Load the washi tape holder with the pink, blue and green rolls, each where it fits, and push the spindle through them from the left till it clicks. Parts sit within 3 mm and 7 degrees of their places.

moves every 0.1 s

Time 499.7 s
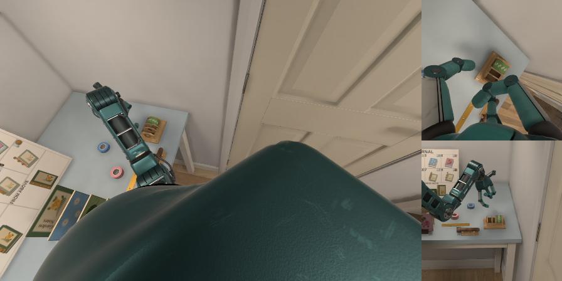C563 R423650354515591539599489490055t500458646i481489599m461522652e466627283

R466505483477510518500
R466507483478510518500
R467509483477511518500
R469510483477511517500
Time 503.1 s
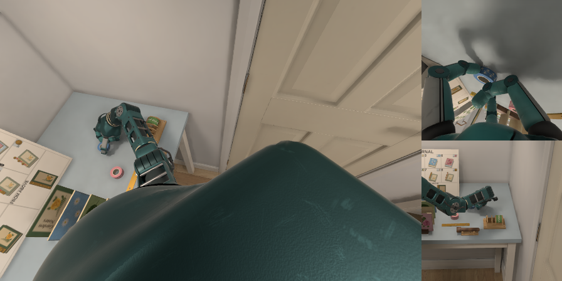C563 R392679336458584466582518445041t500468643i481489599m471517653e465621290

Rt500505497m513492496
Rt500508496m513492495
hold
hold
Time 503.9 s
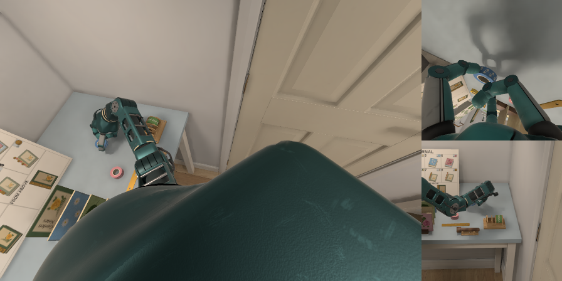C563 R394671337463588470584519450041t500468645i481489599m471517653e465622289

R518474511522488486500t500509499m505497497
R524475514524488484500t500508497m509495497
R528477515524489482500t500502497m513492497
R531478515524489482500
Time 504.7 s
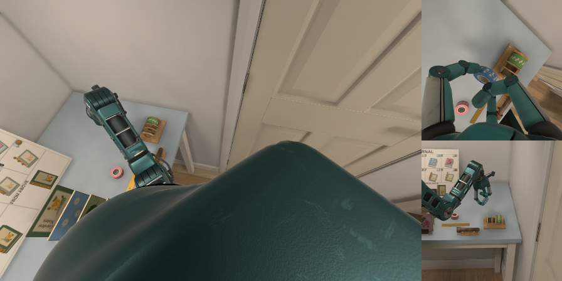C563 R420651350512593535599492487041t500468645i481489599m472516652e465628281

R533489509523491480500
R532494507523490479500
R529501505522489479500
R524508503520490480500
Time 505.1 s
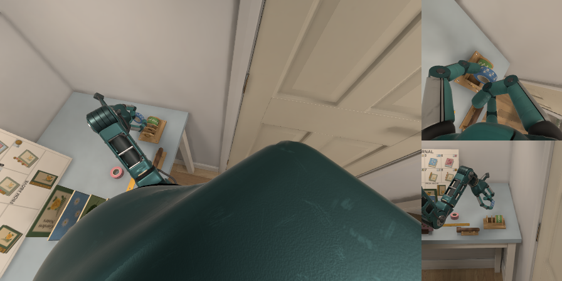C563 R433648354528572563595469494041t500468645i481489599m472516652e471635270

R516515501515493485500
R507518500509495491500
R502515500
R501509500
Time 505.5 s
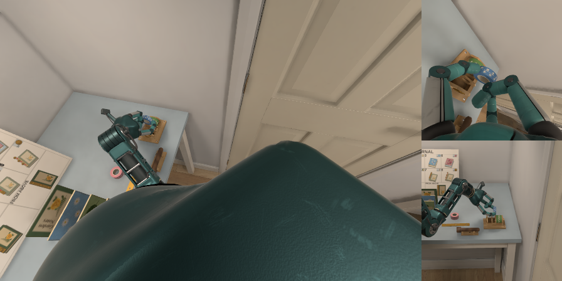C563 R439653355532553579588453495041t500468645i481489599m472516652e476639263

R500505500500500500500
hold
R500501499
hold
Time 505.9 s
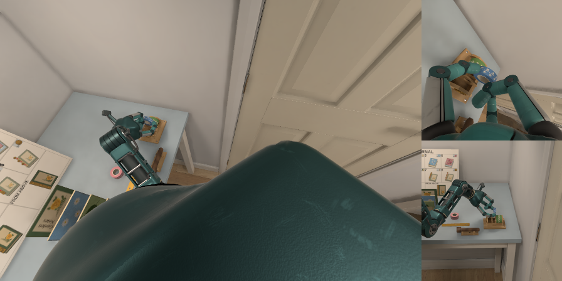C563 R439655355532552579588453495041t500468645i481489599m472516652e477639262

hold
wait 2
R499502499500498500500
R499505498501496500500
R500505499501496500500
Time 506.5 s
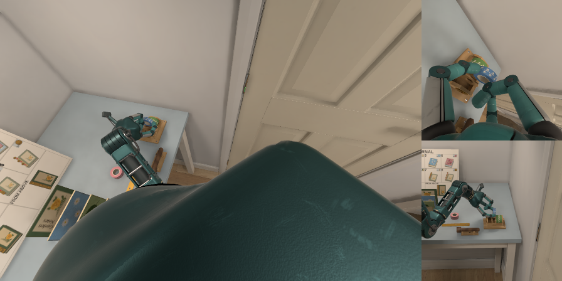C563 R439656355530552580588453498041t500468645i481489599m472516652e478640261

R500505499
R500505500
R500505500
R500503500
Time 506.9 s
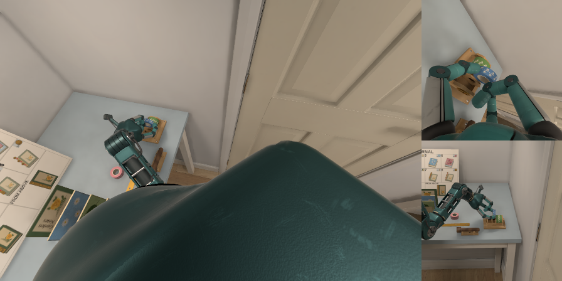C563 R439659355529552581588453499041t500468645i481489599m472516652e479640260

hold
hold
hold
hold
R500508500
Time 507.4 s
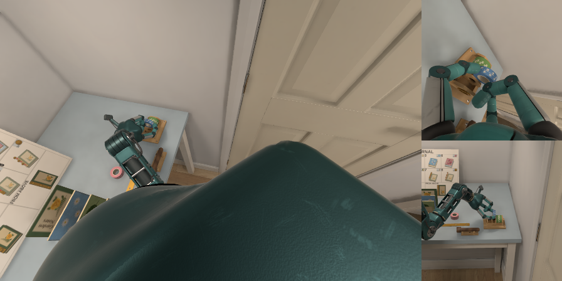C563 R439659355529552581588453499041t500468645i481489599m472516652e479640260

R500516500
R500517500
R500513499
R500507499
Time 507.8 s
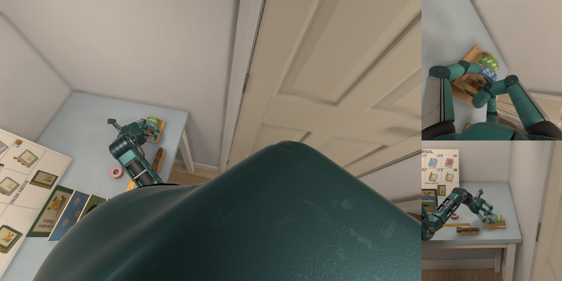C563 R439665355529552581588453499041t500468645i481489599m472516652e480640259

hold
Rt500501500m502499500
Rt500503498m504498500
Rt500490501m492505500
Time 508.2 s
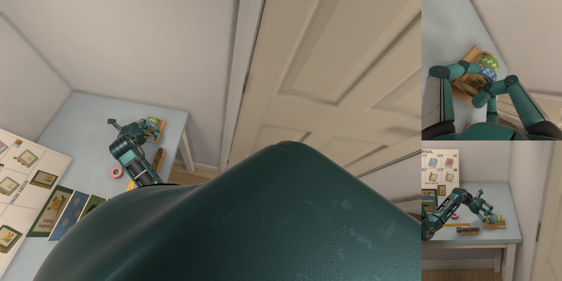C563 R439665355529551581588453499041t500468644i481489599m471517653e480640259

Rt500484501m490506499
Rt500483502m491505499
Rt500484500m491505499
Rt500497501m492505499
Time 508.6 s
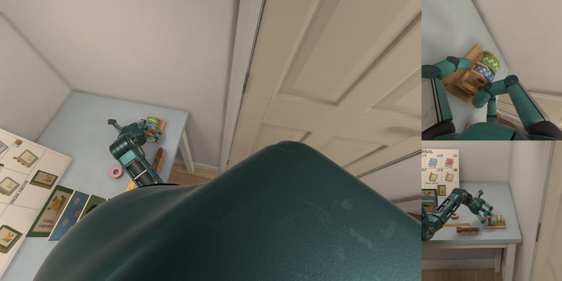C563 R439666354529552581588453499060t500450646i481489599m461522652e480641259

Rt500505501m498501500
Rt500509501m502499500
Rt500507500m504498501
Rt500505499
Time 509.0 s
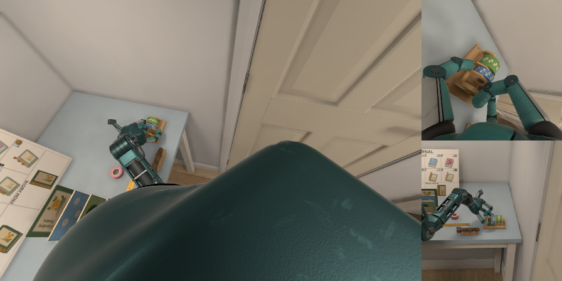C563 R439666354529552581588453499057t500457646i481489599m461523652e480641259

hold
Rt500502499
Rt500501498
Rt500499498
R500498500t500498498
R500487500t500498498
R499475500499501501500t500502498
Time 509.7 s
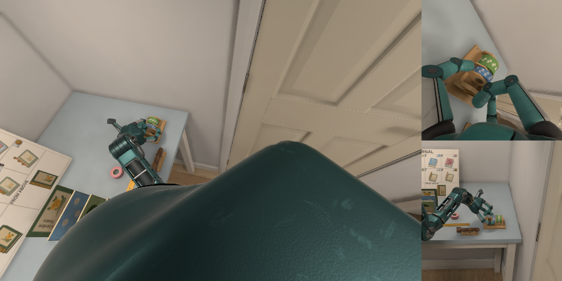C563 R439663354529552581588453499056t500456644i481489599m461522653e480640259

R496471498491501503500t500502501
R492472494483501504500t500502502
R485479488476501506500
R480488481472501508500t500500502
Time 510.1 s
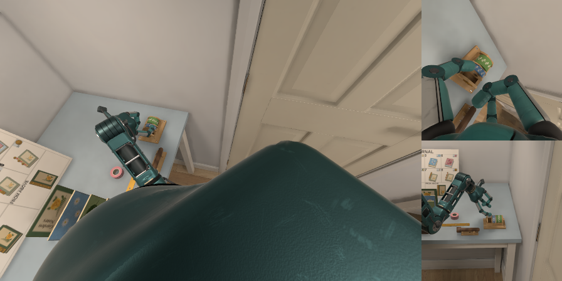C563 R435653351525570566591459508055t500458645i481489599m461522653e473636269

R477495475470501508500
R476500472469500508500
R475504469468499508500
R476506466468499508500
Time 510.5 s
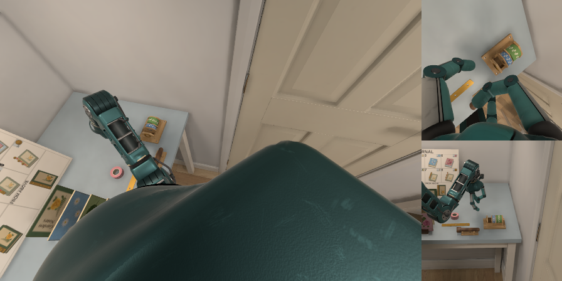C563 R424653338515595529595478523055t500458646i481489599m461522653e466628280

R477508465468499507500
R479509465468499507500
R481510465468499506500
R484511466468499506500
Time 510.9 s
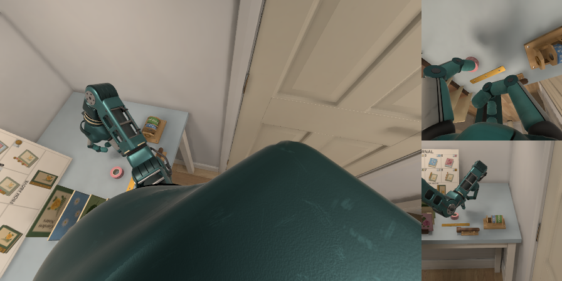C563 R414657321506598483595499530055t500458646i481489599m461522653e463623286

R488514469470499506500
R492517474473500506500
R497520484482501504500
R500520494492500502500
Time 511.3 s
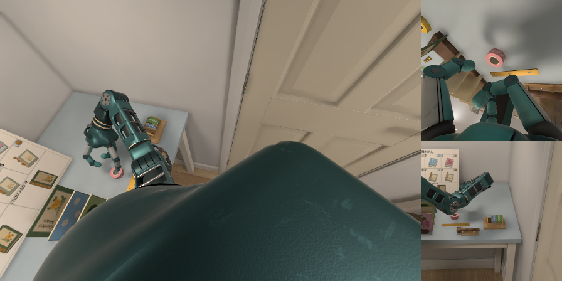C563 R411663309500585447594518528055t500458646i481489599m461522653e464621289

R500513499498500501500
hold
hold
hold
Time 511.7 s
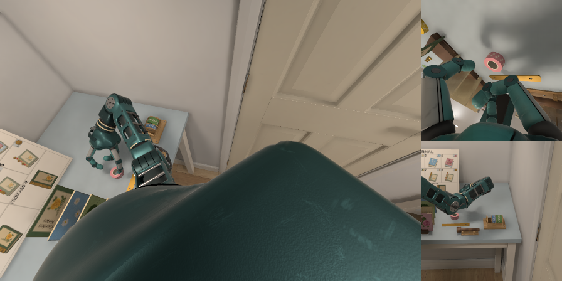C563 R411667309499584446594519527055t500458646i481489599m461522653e464621290

R500509500
R500519500
R500522501
R499521501501500500500
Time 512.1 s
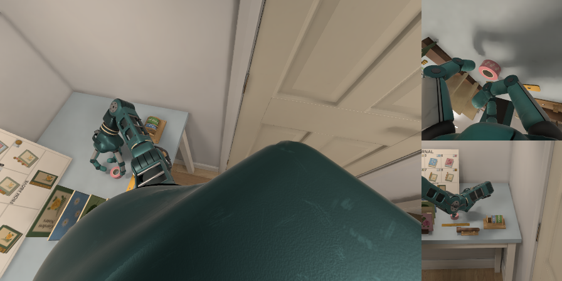C563 R410673309499584446594519527055t500458646i481489599m461522653e463620290

R500517500
R500512499
R500506500
hold
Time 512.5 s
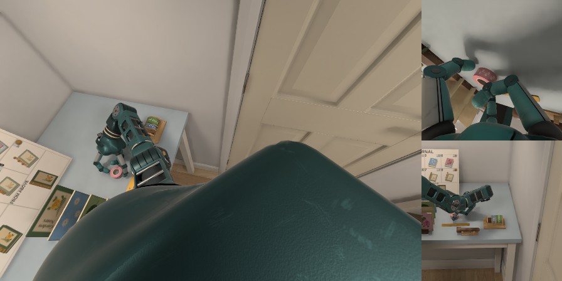C563 R410679309499584446594519527055t500458646i481489599m461522653e463620291

hold
Rt500502500m509495500
Rt500511498m511494500
Rm511494500
hold
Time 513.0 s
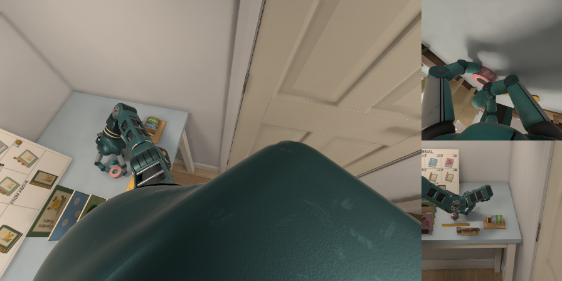C563 R410679309499584446594519527043t500466645i481489599m470517653e463620291

Rt500504499
Rt500504497m506497499
Rm508495498
Rm511494496
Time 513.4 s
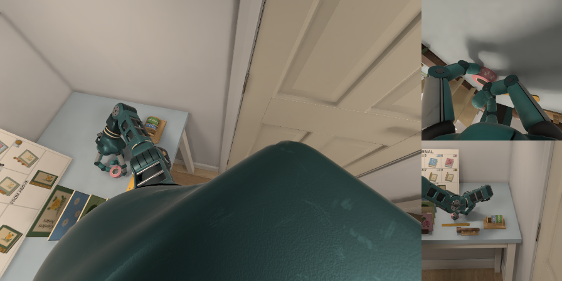C563 R410679309499584446594519527041t500468643i481489599m471517653e463620291

Rt500505497m513493495
Rt500506497m513492495
Rt500508496m514492495
hold
R500498500
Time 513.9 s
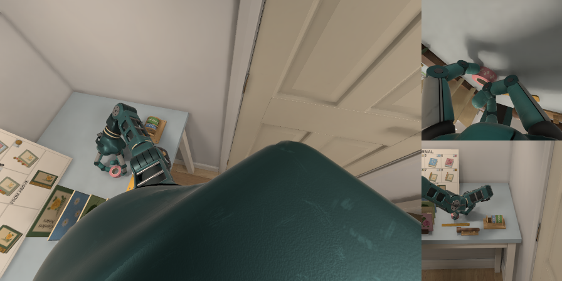C563 R410679309499584446594519527040t500467643i481489599m472516652e463620291

R500489500
R501479501502500500500
R502475508510499498500
R505474515518499496500
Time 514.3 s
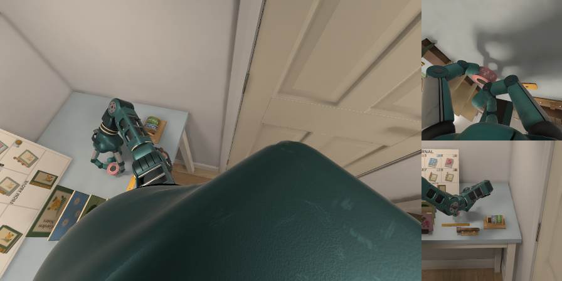C563 R411671311500588452594516529040t500467643i481489599m472516652e464622288

R509475521524499494500
R513477525527500494500
R516478528529501494500
R517478529529501494500
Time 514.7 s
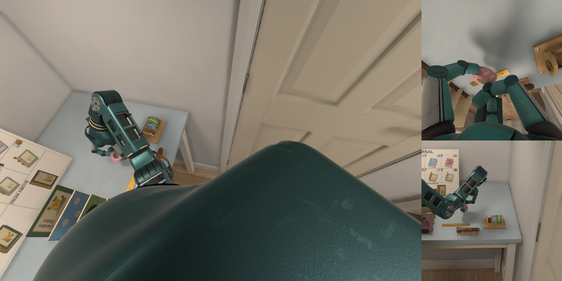C563 R417661323508599490595496531040t500467643i481489599m472516652e465626283

R519479528528501494500
R520481528528502494500
R520483527529502493500
R520484527529502493500
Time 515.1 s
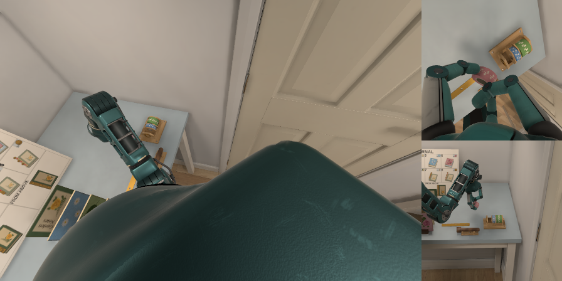C563 R424653335515595527595478524040t500467643i481489599m472516652e467630278

R520487525529502493500
R520492523529502492500
R518501519528501491500
R516509514526500492500
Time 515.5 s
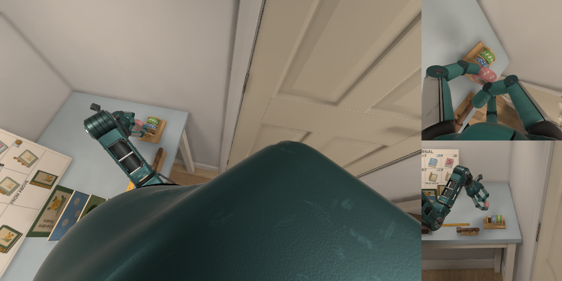C563 R434648347526573563592461507040t500467643i481489599m472516652e472636268

R510515508519500494500
R505518503511499496500
R501515500505499498500
R500510500
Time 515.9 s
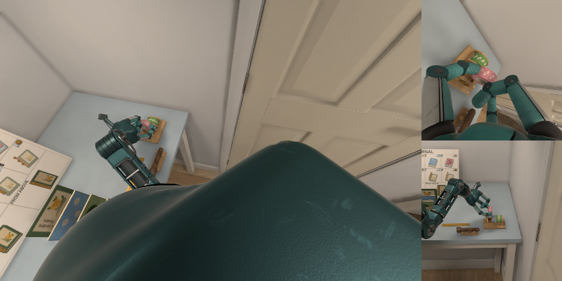C563 R438654350531553579588453497040t500467642i481489599m472516652e478640260

R500505500
R500503500
hold
hold
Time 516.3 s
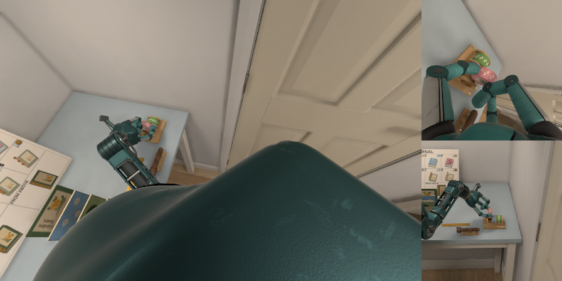C563 R438656350531553579588453497040t500467642i481489599m472516652e478640259

R500500500
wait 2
R500502500499501500500
R500505500498501501500
R500507500
R500508500
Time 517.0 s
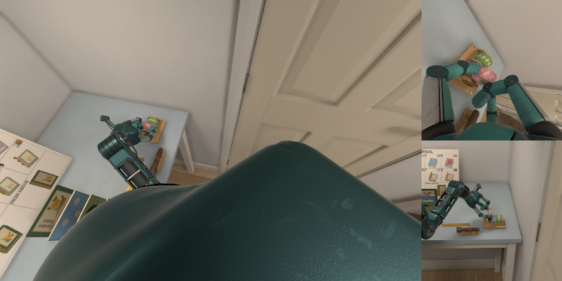C563 R438658350531554578589454497040t500467642i481489599m472516652e478640259

hold
hold
hold
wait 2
R501509500
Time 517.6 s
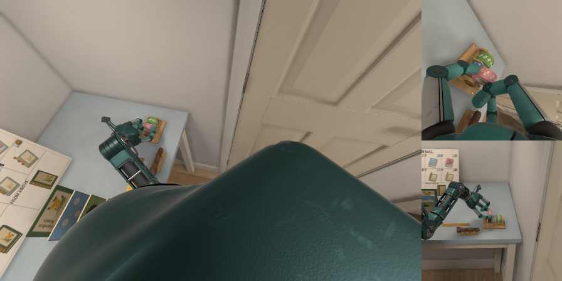C563 R438659350531554578589454497040t500467642i481489599m472516652e478640259

R501517499
R500517499
R500512500
R500507500
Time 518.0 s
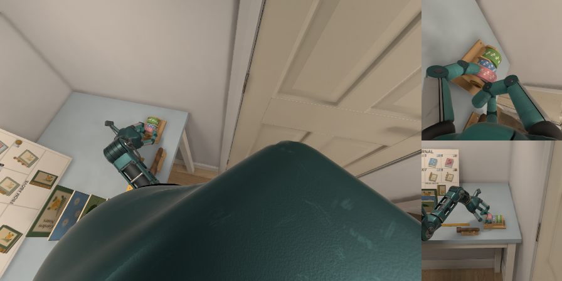C563 R438665350531554578589454497040t500467642i481489599m472516652e480641258

R500502500
Rt500502503m501499500
Rt500504502
Rt500494503m491505500
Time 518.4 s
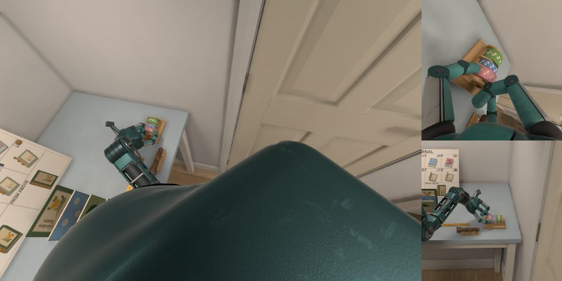C563 R438666350531554578589454497041t500467644i481489599m472516653e480641258

Rt500486502m491505499
Rt500485501m492505499
Rm491505498
Rt500500501m495503500
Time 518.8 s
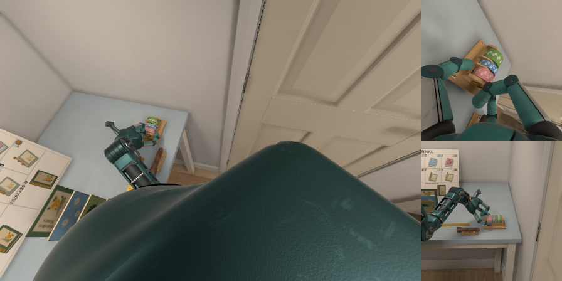C563 R438666350531555578589454497058t500453646i481489599m462522652e480641257

Rt500503501m499501500
Rt500504500m502499501
Rt500503499
hold
Rt500502499
hold
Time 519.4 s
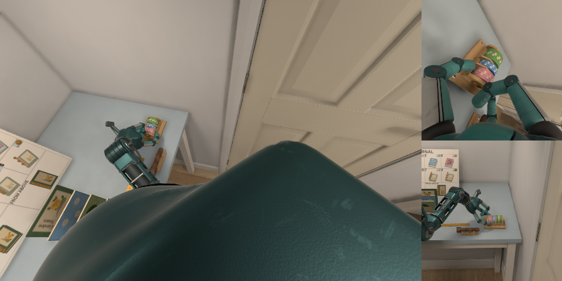C563 R438666350531554578589454497055t500458646i481489599m461522652e480641258

hold
R500488500
R500476499499500500500
R500469494497500501500
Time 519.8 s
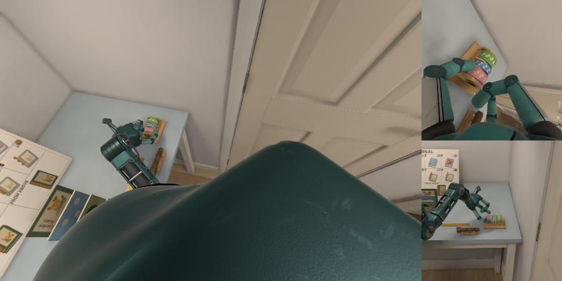C563 R438659349531555577589454498055t500459646i481489599m461522652e479640258

R500468487495501503500
R502473474493501504500
R504481462490500504500
R508491455488500503500
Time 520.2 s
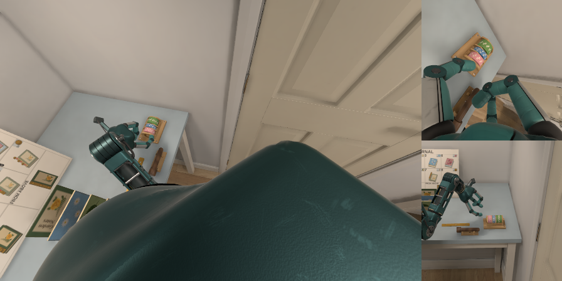C563 R439649336527566570591459503055t500459646i481489599m461522652e478640258

R510500454487500502500
R511507454487500501500
R512512455487501500500
R513517458486501500500
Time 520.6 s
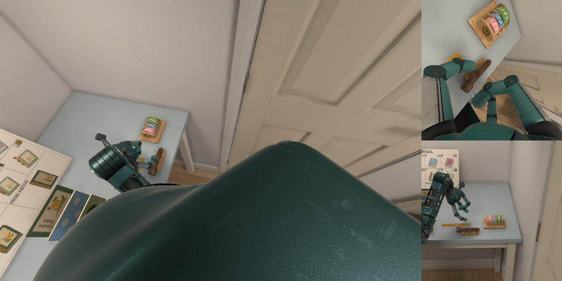C563 R444653316526579556592462511055t500459646i481489599m461522652e483642252

R511520462486500500500
R508521474489500500500
R504520487493501499500
R501513496
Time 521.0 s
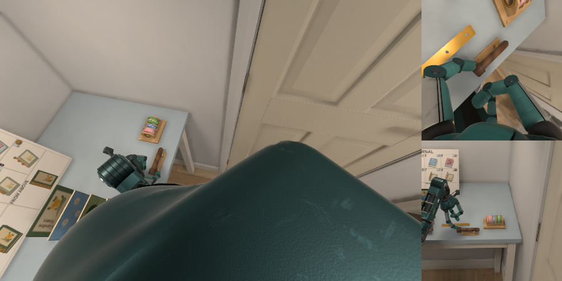C563 R447661306527585545592463515055t500459646i481489599m461522652e488643247

R500504499499500500500
hold
hold
R500513499
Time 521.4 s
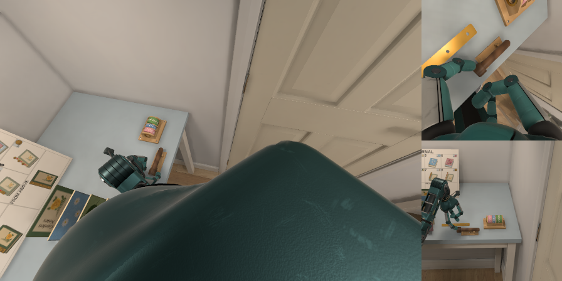C563 R447662306526585545592464516055t500459646i481489599m461522652e489643247

R500525499
R500525499
R500518500
R500510500
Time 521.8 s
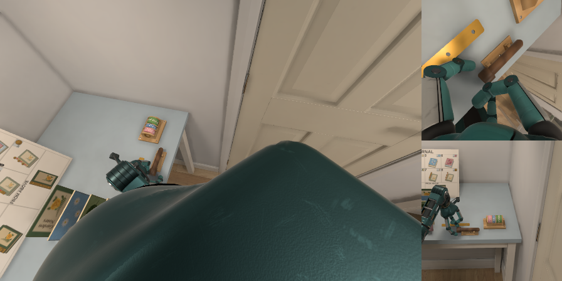C563 R447672306527585545592463516055t500459646i481489599m461522652e493644243

hold
hold
hold
Rt500512498m509495501
Rt500519498m508496502
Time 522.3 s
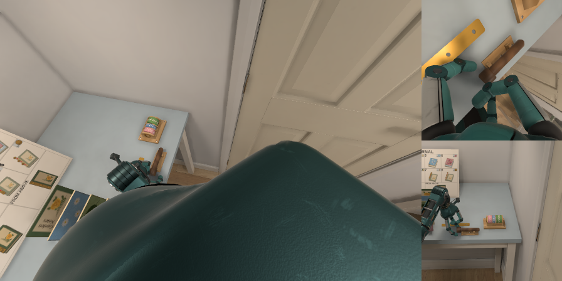C563 R447672306526585545592464516048t500465645i481489599m465520653e493644243

Rt500518498m508495502
Rm509495500
Rm511494499
Rt500501500m511494498
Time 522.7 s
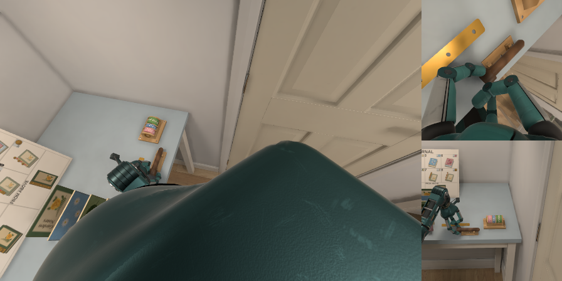C563 R447672306526585545592464516031t500478644i481489599m476514654e493644243

Rt500502499m509495499
Rt500503497m511494498
Rm511493497
Rt500503497m513492495
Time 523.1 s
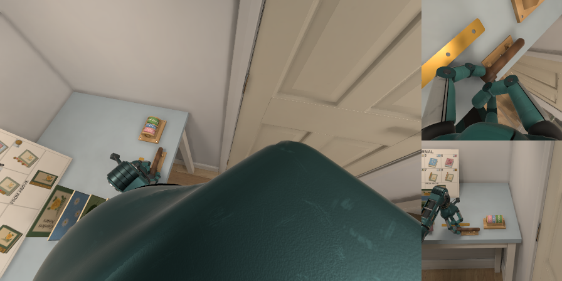C563 R447672306526585545592464516028t500478643i481489599m479512654e493644243

Rt500504496m515491493
Rt500506496
R499499500t500508496m515491493
R498492500501500500500
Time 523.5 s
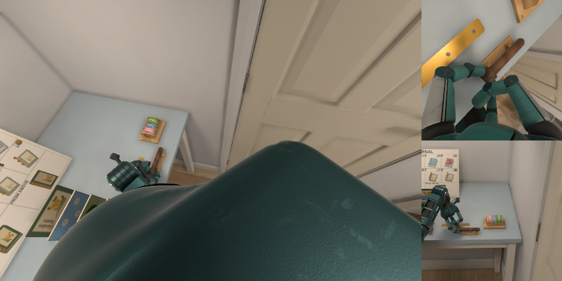C563 R447672306526585545592463515028t500477642i481489599m480512654e493644243

R494484502
R483485507502501500500
R473491511504501499500
R469498514504501499500
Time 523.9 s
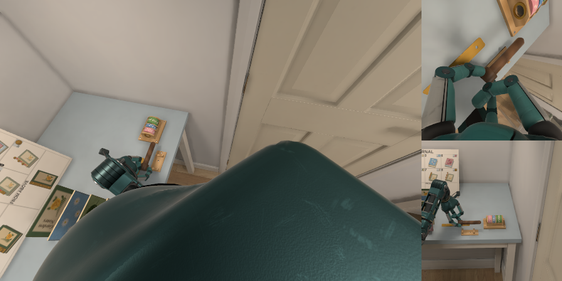C563 R438666309528583548592462513028t500477642i481489599m480512654e486643248

R470503515503501500500
R477507513
R486509511
R494506506
